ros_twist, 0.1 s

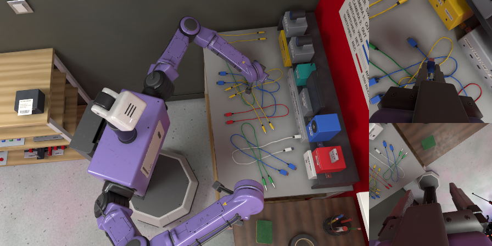R 490 -115 436, 0 0 -100, 0 -100 0, 94. L 444 579 79, 18 48 -86, 93 -36 0, 19. Base. Camera 423 -266 1528, -17 32 -93, 95 31 -7

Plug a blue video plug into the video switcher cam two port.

right_twist: {linear: {x: 0.000, y: 0.000, z: 0.000}, angular: {x: 0.00, y: 0.00, z: 0.00}}
right_gripper: {position: 0.094}
left_twist: {linear: {x: 0.103, y: -0.081, z: -0.001}, angular: {x: 0.01, y: 0.01, z: -1.04}}
left_gripper: {position: 0.009}
cmd_vel: {linear: {x: 0.000, y: 0.000}, angular: {z: 0.00}}
